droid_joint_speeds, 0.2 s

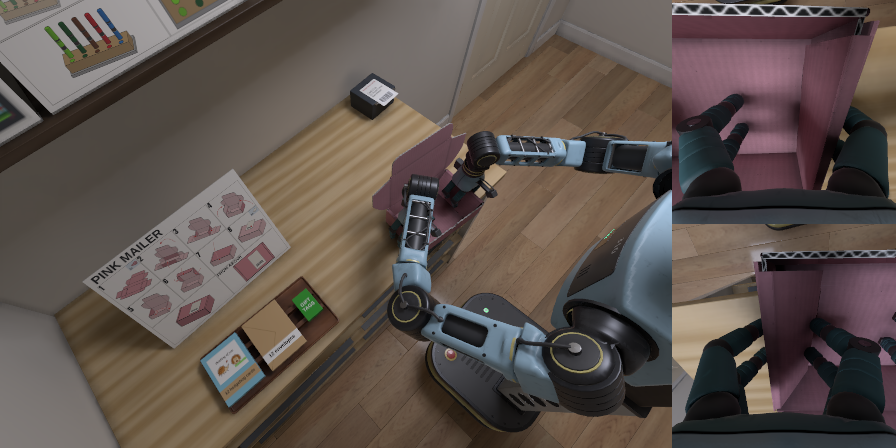R joints 32 28 -47 104 40 -103 -31, 438 -131 838, 5 -1 -100, 18 98 0, 40, tips 19 -21 131, 19 35 131, -19 32 131, -19 -22 131. L joints 54 18 -73 81 54 -91 -42, 473 57 819, 1 4 -100, 18 98 4, 83, tips 18 49 131, 19 -50 131, -19 -50 131, -19 49 131. Torso joints 719. Base. Camera 255 477 1774, 37 -27 -89, -71 -70 -8

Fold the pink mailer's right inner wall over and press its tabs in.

[-0.03, 0.05, 0.01, 0.01, 0.00, 0.04, -0.02, 0.68, 0.000, 0.015, 0.000, 0.000, 0.000, 0.000, 0.000, 0.000, 0.000, 0.000, 0.014, 0.000, 0.00, 0.00, 0.00, 0.00, 0.00, 0.00, 0.00, 0.29, 0.000, 0.000, 0.000, 0.000, 0.000, 0.000, 0.000, 0.000, 0.000, 0.000, 0.000, 0.000, 0.000, 0.000, 0.000, 0.00]
